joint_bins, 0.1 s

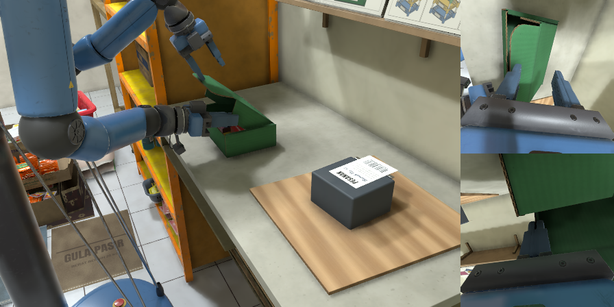R joints -45 -20 94 -88 -54 103, 444 -110 970, 97 -18 -18, 19 98 3, 2. L joints -33 2 122 -11 -99 -70, 456 16 1073, 44 -7 -89, 88 -15 45, 55. Torso joints 822. Base. Camera -18 -949 1401, 41 77 -48, 86 -50 -6

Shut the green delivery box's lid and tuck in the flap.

128 128 128 128 128 128 0 129 133 118 131 122 128 151 128 128 128 128
